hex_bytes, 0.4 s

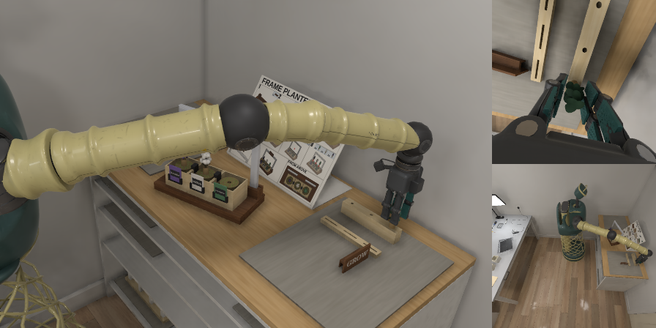R 444 816 1092, 0 100 0, 76 0 65, 34. Base. Camera 915, 2 53 85, 100 -4 0

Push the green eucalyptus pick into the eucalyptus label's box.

8008047EB800800800D3C800800800
